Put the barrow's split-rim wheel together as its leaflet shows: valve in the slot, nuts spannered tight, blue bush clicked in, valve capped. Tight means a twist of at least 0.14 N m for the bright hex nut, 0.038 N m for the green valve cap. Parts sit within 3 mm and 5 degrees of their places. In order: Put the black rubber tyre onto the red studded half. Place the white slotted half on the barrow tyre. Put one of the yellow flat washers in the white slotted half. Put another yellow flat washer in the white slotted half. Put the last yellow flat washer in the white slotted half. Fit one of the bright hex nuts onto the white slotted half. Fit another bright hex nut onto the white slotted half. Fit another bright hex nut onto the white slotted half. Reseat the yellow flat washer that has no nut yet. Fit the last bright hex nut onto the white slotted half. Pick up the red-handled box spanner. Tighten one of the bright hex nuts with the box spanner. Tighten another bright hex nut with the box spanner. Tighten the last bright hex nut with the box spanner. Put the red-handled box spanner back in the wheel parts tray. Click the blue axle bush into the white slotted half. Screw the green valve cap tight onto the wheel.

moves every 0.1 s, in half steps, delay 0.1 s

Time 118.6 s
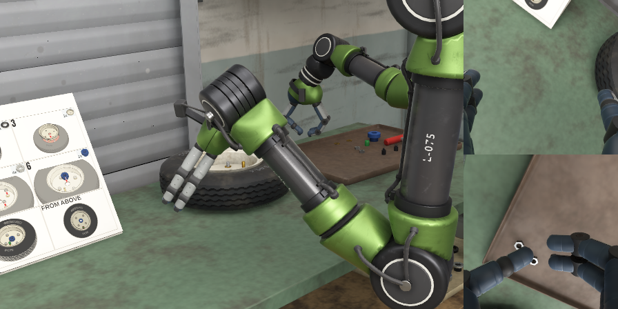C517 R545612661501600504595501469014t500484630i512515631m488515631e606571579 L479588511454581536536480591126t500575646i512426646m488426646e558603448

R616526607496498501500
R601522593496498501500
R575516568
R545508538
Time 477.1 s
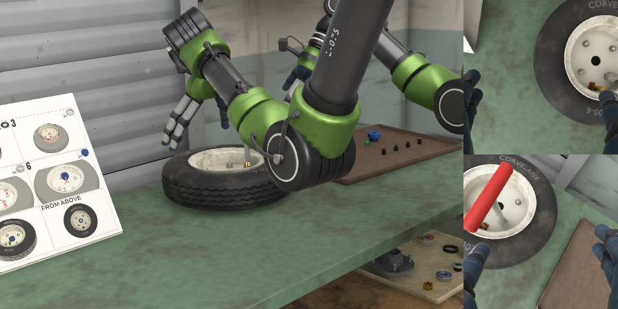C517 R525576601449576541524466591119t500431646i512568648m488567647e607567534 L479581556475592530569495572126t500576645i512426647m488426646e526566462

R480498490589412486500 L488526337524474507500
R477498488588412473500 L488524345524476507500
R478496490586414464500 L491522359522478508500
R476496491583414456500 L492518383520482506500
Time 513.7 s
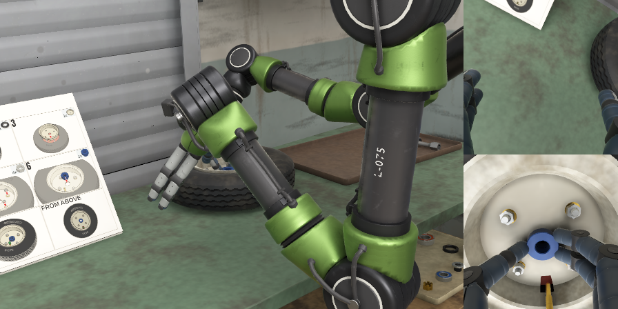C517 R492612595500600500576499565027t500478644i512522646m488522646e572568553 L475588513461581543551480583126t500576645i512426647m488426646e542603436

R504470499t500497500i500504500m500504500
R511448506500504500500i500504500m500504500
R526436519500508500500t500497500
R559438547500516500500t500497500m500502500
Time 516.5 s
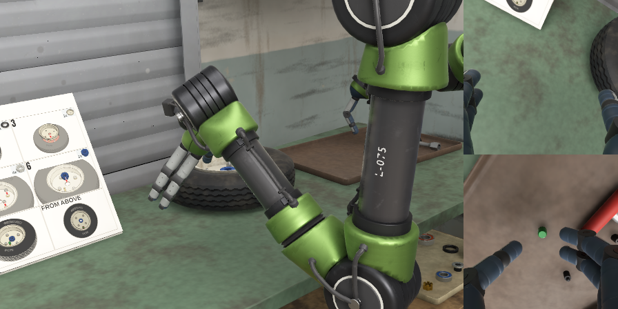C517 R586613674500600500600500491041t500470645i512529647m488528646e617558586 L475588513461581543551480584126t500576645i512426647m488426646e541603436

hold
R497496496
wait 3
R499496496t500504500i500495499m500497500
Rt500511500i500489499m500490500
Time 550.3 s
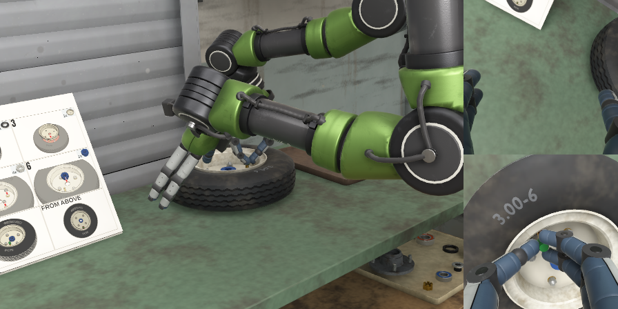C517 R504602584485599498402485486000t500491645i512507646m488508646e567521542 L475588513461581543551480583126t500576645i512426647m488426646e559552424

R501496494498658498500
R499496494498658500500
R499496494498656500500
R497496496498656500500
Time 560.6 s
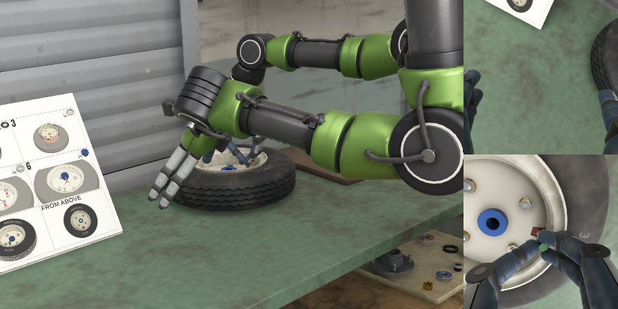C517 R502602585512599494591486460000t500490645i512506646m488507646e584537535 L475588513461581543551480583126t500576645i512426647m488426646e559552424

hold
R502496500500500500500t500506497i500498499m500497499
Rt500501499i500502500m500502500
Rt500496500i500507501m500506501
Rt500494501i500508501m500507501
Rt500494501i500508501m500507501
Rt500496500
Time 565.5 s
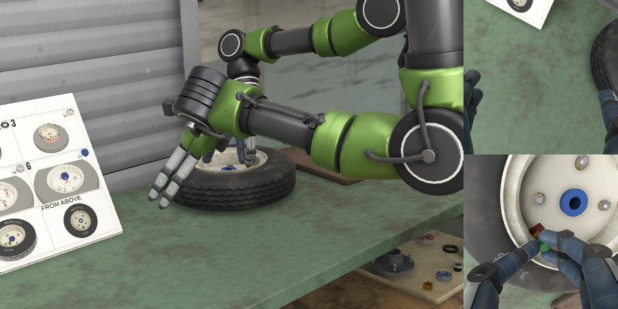C517 R503603583499599515492485599000t500491645i512508646m488507646e572523545 L475588513461581543551480583126t500576645i512426647m488426646e559552424

R498498500498604502500
R498498500500604500500
R498498502500604500500
R498498502500606502500
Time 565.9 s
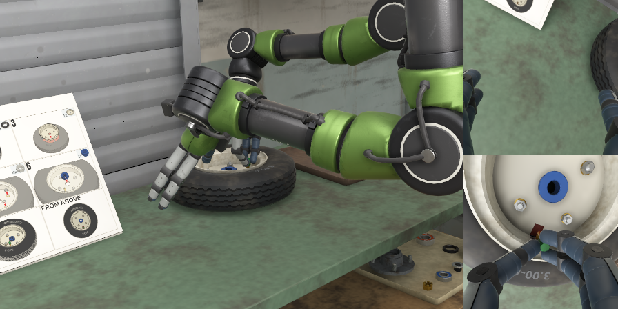C517 R503603583507599512548486587000t500492645i512508646m488506646e577529543 L475588513461581543551480584126t500576645i512426647m488426646e559552424

R501498504500606502500
R503498504499606506500
R505498503498604509500t500509497i500496499m500495498
R507498503499604513500t500510496i500496498m500494497
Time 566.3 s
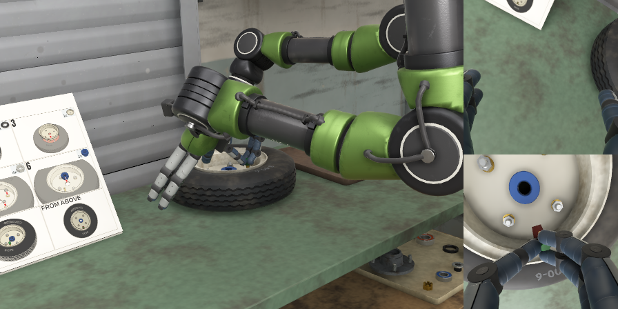C517 R502603584512599506588486546000t500492645i512505645m488505646e581533540 L475588513461581543551480584126t500576645i512426647m488426646e559552424

R507498503499604516500m500494498
R509500502502606518500i500497499
R508498500504600520500
R508500498505572513500
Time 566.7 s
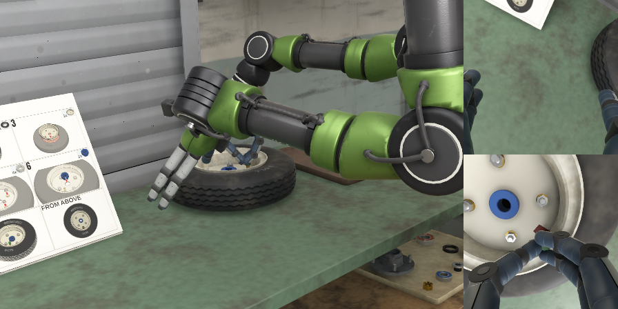C517 R502602585506600499599494491000t500493645i512502643m488504646e588539535 L475588513461581543551480584126t500576645i512426647m488426646e559552424

R508500498504540507500
hold
R507502496500506500500
hold
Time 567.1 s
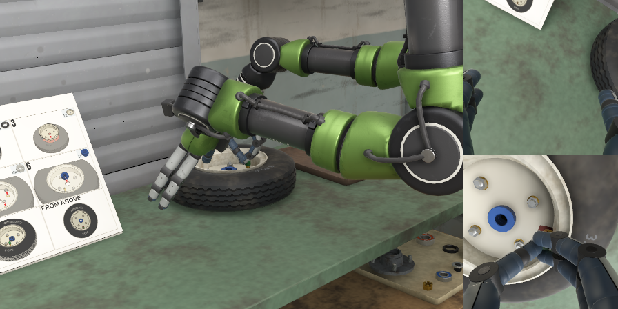C517 R502602585499600500592501460000t500493645i512500643m488502645e591542531 L475588513461581543551480583126t500576645i512426647m488426646e559552424

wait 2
Rt500508497i500501501m500498499
Rt500500499i500507502m500504500
Rt500492500i500513503m500511501
Rt500490501i500515503m500514502
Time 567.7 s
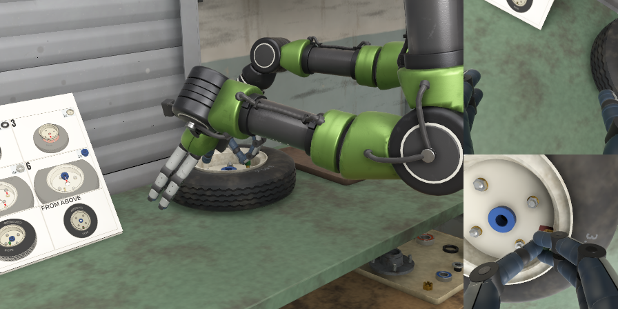C517 R502602585499600500591501459000t500493645i512501643m488502645e591542531 L475588513461581543551480584126t500576645i512426647m488426646e559552424

Rt500490501i500518504m500515503
Rt500495501i500519505m500515503
Ri500519505m500515503
Ri500519505m500515503
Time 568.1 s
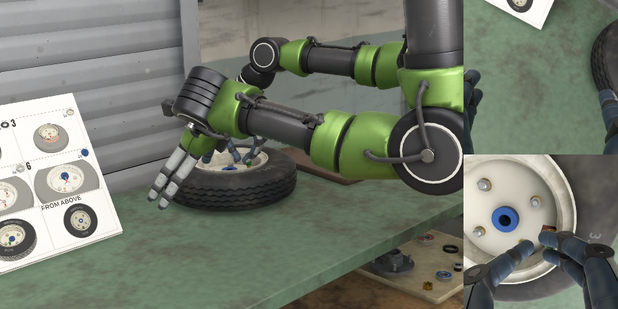C517 R501602585499600500591501459008t500483646i512507643m488510645e591542531 L475588513461581543551480584126t500576645i512426647m488426646e559552424

R513504493i500519505m500514503
R513502493i500519505
R513502493i500518504m500511503
Ri500517504
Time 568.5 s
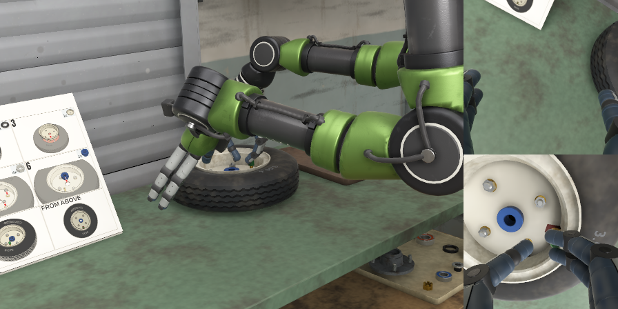C517 R501601585499600500591501459015t500483646i512514645m488517646e591542531 L475588513461581543551480584126t500576645i512426647m488426646e559552424

hold
Ri500501501m500497500
R502498500i500490499m500492499
Ri500488498m500491499
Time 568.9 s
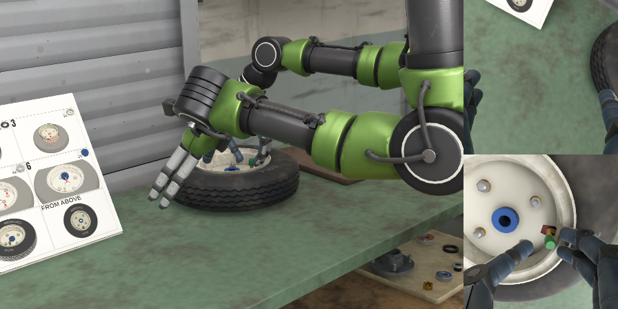C517 R503602584500600500591500459027t500483646i512529649m488525648e592542530 L475588513461581543551480583126t500576645i512426647m488426646e559552424

Ri500490498m500494499
hold
R507498496500480500500t500501500i500495499m500497499
R515500493500442500500m500497499
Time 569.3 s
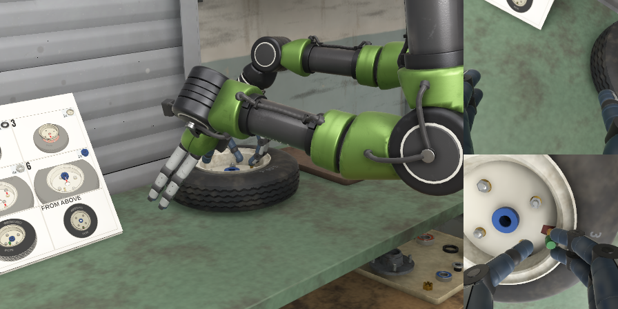C517 R503602585500600500591500459018t500483646i512519648m488518647e592542531 L475588513461581543551480583126t500576645i512426647m488426646e559552424

R516500490500406500500i500495499m500497499
R513500493500384500500i500497499m500499500
R505498495500376502500i500500499
R502498498498374502500i500501500
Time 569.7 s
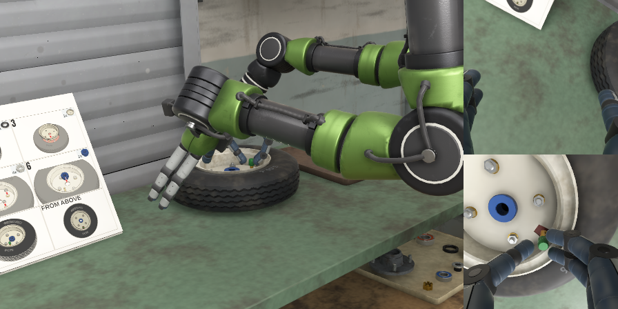C517 R505602583501600500600499498014t500484646i512514647m488515647e592542533 L475588513461581543551480583126t500576645i512426647m488426646e559552424

R501500496498374502500
R502498498498374500500
R501498496498394500500
R502496498498430500500
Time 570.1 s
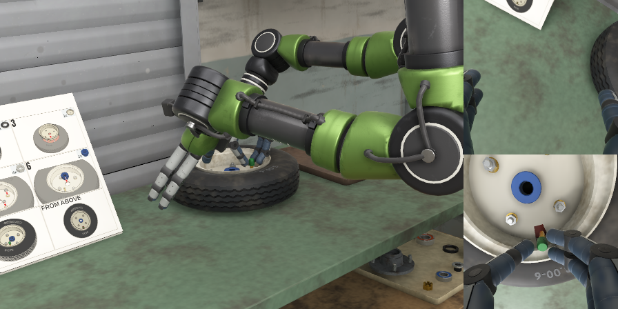C517 R505603583501600501578499562014t500484646i512515647m488515647e586536540 L475588513461581543551480584126t500576645i512426647m488426646e559552424

hold
hold
hold
hold
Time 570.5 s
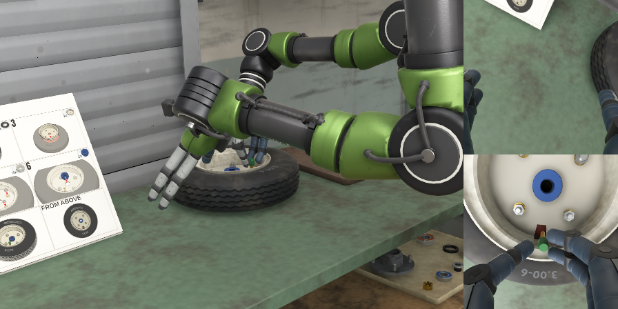C517 R505602583500600500556500583014t500484646i512515647m488515647e582531544 L475588513461581543551480584126t500576645i512426647m488426646e559552424

Rt500505500i500496500m500495500
Ri500495500
Rt500506500i500495500m500494500
Rt500506500i500495500m500494500
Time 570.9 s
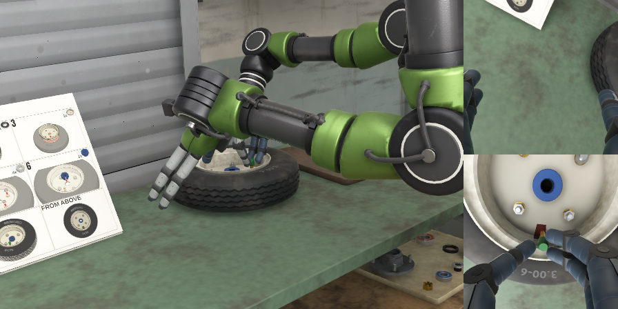C517 R505602583500600500556500583008t500487646i512513647m488512647e581531544 L475588513461581543551480584126t500576645i512426647m488426646e559552424

Rt500503500i500495500m500494500
Rt500500499i500495500m500499500
Rt500504498i500498499m500497498
Rt500507497i500497498m500495497
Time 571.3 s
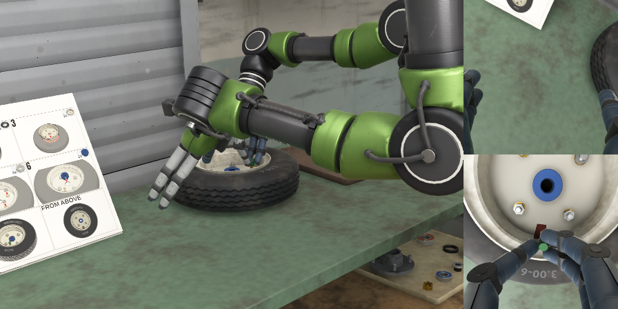C517 R505602583500600500556500583003t500489646i512508647m488509648e581531544 L475588513461581543551480584126t500576645i512426647m488426646e559552424

Rt500510496i500495497m500493497
Rt500508497i500496498m500494498
R504498499500506502500
R502498500500530502500
R502498500500560500500
R502498500500584500500
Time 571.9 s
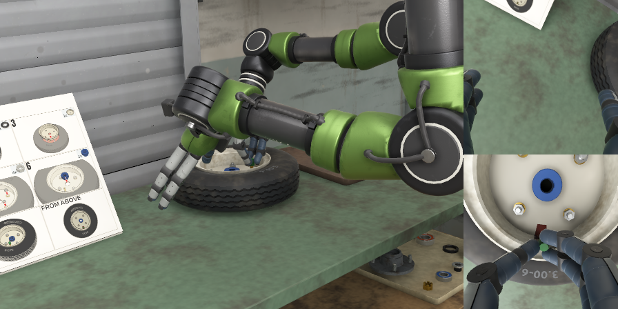C517 R505602583500600500559500581000t500491645i512508646m488508647e582532544 L475588513461581543551480584126t500576645i512426647m488426646e559552424

R502498502500596500500
R502498502500600502500t500508497i500496498
R502498502500602502500t500509496m500494497
R502498502500602502500t500510496i500496498m500493497
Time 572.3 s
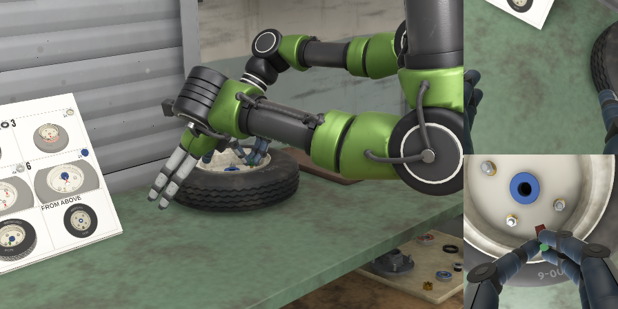C517 R505602583501600500590499544000t500491645i512506646m488508647e588538538 L475588513461581543551480584126t500576645i512426647m488426646e559552424

R504498501500602502500
R504498501502602502500
R504498501502598502500
R504498499502572502500
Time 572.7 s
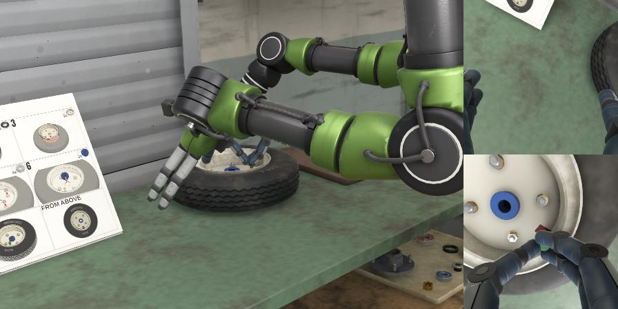C517 R504602584500600499599500490000t500491645i512502644m488507646e593542532 L475588513461581543551480584126t500576645i512426647m488426646e559552424

hold
hold
hold
hold
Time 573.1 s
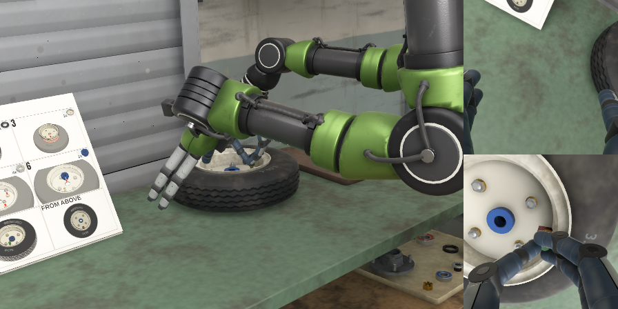C517 R504602584499600500592501460000t500492645i512501643m488506646e594543529 L475588513461581543551480583126t500576645i512426647m488426646e559552424

hold
Rt500506497i500502501m500496498
Rt500500499i500507502m500501499
Rt500493500i500513503m500508500
Rt500491500i500515503m500509500
Rt500491501i500516504m500510501
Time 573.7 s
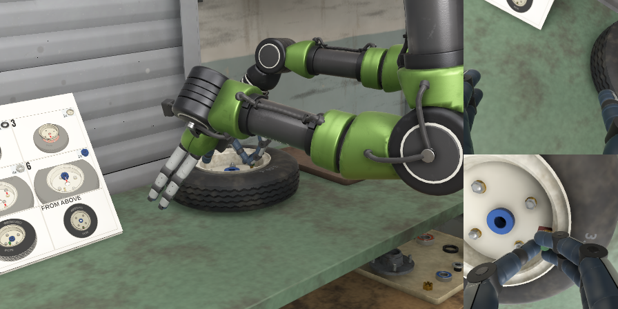C517 R504602584499600501591501459000t500490645i512502643m488508646e594543529 L475588513461581543551480584126t500576645i512426647m488426646e559552424

Rt500495501i500517504m500508501
Rm500503500
Ri500502500
Rt500501500i500497500m500498500
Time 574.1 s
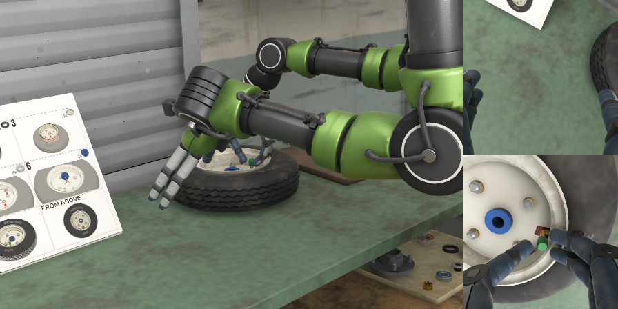C517 R505602584500600500591501459019t500482646i512519647m488518647e594543529 L475588513461581543551480583126t500576645i512426647m488426646e559552424

R502496500
R504494499
R504494499
hold
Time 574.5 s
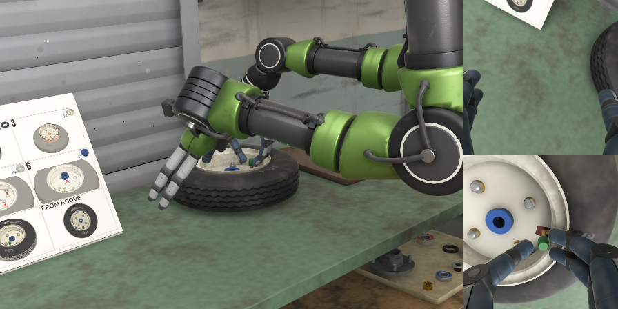C517 R505602584500600500591500460016t500483646i512517647m488516647e594543529 L475588513461581543551480584126t500576645i512426647m488426646e559552424

hold
hold
R502484500t500492500i500508500m500508500
R502466500500496500500t500484500i500516500m500516500
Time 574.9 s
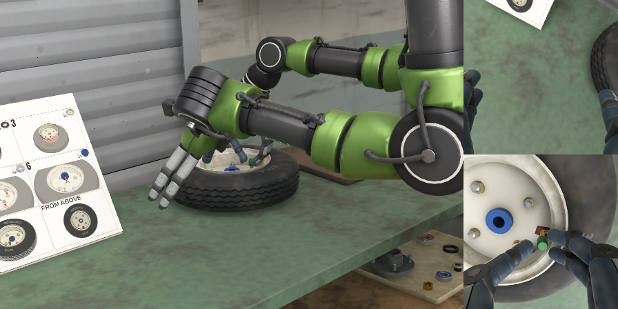C517 R505602584500600500591500460016t500483646i512516647m488516647e594544529 L475588513461581543551480584126t500576645i512426647m488426646e559552424

R504438501505480505500t500476500i500524500m500524500
R507418503511458514500t500473500i500527500m500528500
R519406514521426520500t500472499i500529499m500529499
R530404528532402526500t500474499i500526499m500526499
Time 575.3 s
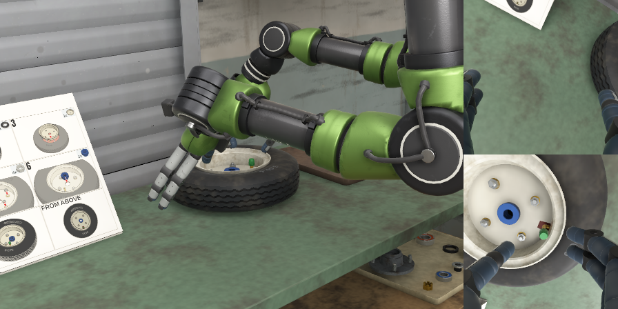C517 R505592584496600503596505472067t500457646i512541648m488541647e595544529 L475588513461581543551480583126t500576645i512426647m488426646e559552424

R545412548542386526500
R553424560548384527500
R551438559547396521500t500497500m500504500
R541450549542416516500
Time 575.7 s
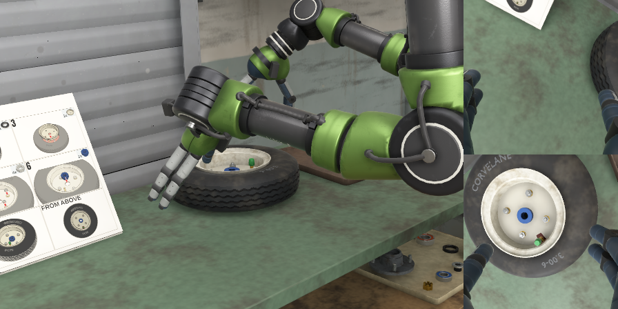C517 R512579592476596517593517533109t500436645i512562647m488562646e602546530 L475588513461581543551480583126t500576645i512426647m488426646e559552424

R527468531529446510500
R513482516
hold
R502496500
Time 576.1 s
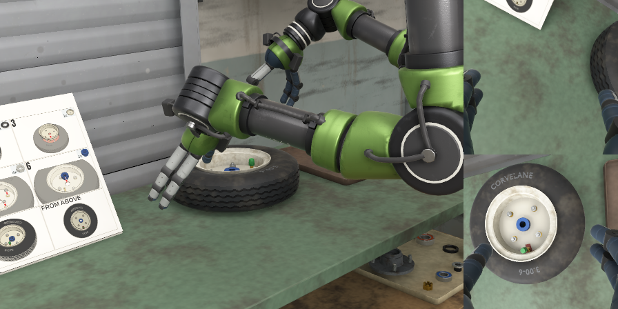C517 R515574597464591523578515561110t500436645i512562647m488563646e605546533 L475588513461581543551480584126t500576645i512426647m488426646e559552424

hold
hold
R527500511502508500500
R554500523504514499500
R588502539506524501500
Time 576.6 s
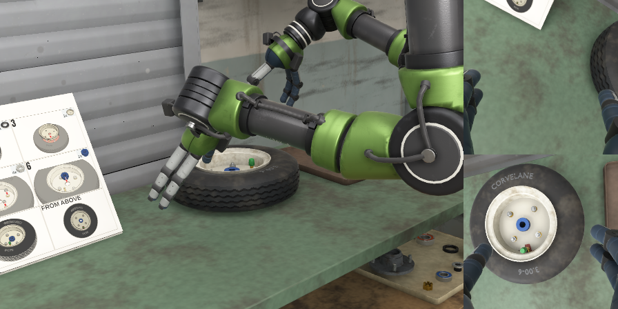C517 R516574598465591523578515561110t500436645i512562647m488563646e605546533 L475588513461581543551480584126t500576645i512426647m488426646e559552424

R613502552509532502500
R631504559509536504500
R640504563511538506500
R644504566512540508500
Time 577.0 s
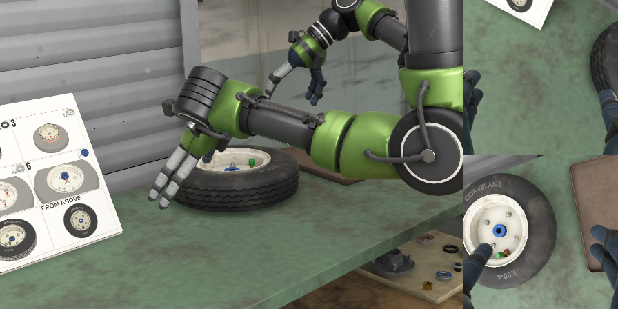C517 R531574605468589532586513549110t500436645i512562647m488563646e613549528 L475588513461581543551480583126t500576645i512426647m488426646e559552424

R644504566514540509500
R644504566514540509500
R643504566514540509500
R635502562514536509500
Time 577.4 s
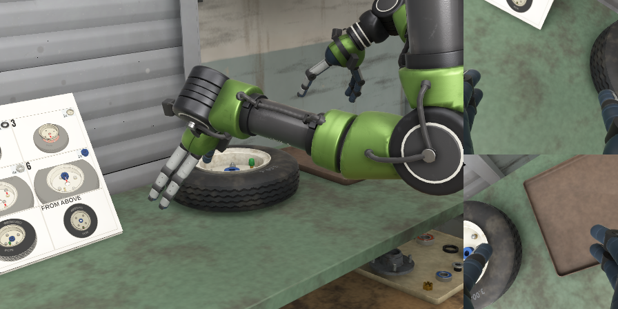C517 R554575616471585544594516531110t500436645i512562647m488563646e622552521 L475588513461581543551480583126t500576645i512426647m488426646e559552424

R622504554512532510500
R597502543512526508500
R572502532509520506500
R545500519
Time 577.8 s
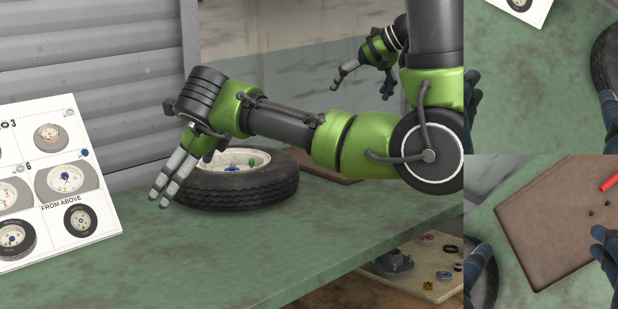C517 R574576626476580554597520515110t500436645i512562647m488563646e626553517 L475588513461581543551480583126t500576645i512426647m488426646e559552424

hold
hold
hold
hold
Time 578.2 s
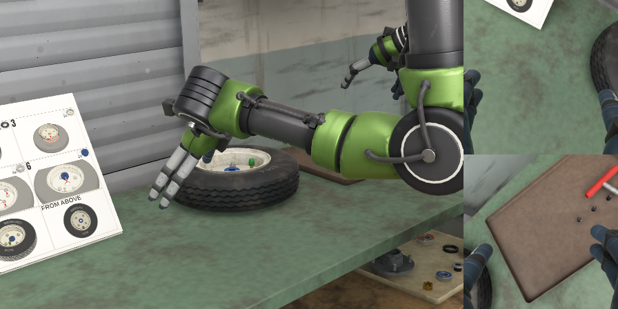C517 R580576629477579557597521510110t500436645i512562647m488563646e627553516 L475588513461581543551480584126t500576645i512426647m488426646e559552424

hold
hold
hold
hold
